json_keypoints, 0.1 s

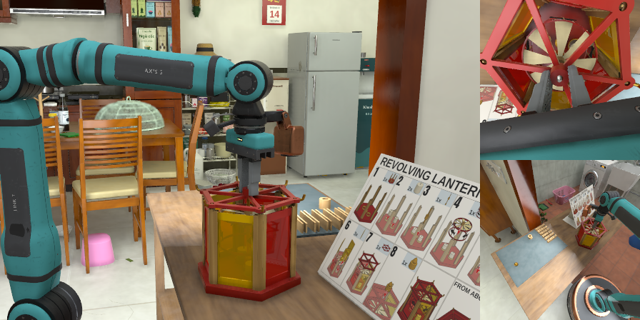R 494 -278 202, 0 0 -100, -27 96 0, 23. Camera 124 -1265 491, 33 92 -21, 94 -33 1
{"arm": {"points": [494.2, -278.3, 322.5, 499.8, -298.8, 202.4, 488.0, -257.1, 202.6]}}

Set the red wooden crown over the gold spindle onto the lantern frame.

{"arm": {"points": [494.1, -278.2, 317.2, 496.6, -287.5, 197.1, 491.2, -268.3, 197.2]}}
